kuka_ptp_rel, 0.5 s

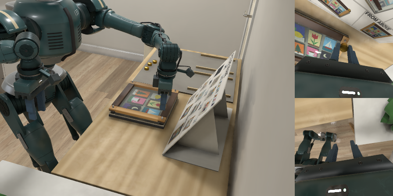R joints 87 82 -70 128 -79 103 -152, 326 -333 974, 1 2 -100, 31 -95 -2, 40. L joints 81 11 -74 66 76 -100 80, 550 48 900, -1 0 -100, 46 -89 -1, 23. Torso joints 330. Base. Camera 994 -841 1504, -43 75 -51, 84 53 7

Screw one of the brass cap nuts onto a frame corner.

R: PTP_REL {A1 -0.03, A2 0.10, A3 -0.01, A4 -0.06, A5 0.00, A6 -0.05, A7 -0.16}
L: PTP_REL {A1 0.25, A2 -0.42, A3 -1.38, A4 -0.82, A5 0.62, A6 1.18, A7 -0.08}
L: GRIP(0.0)
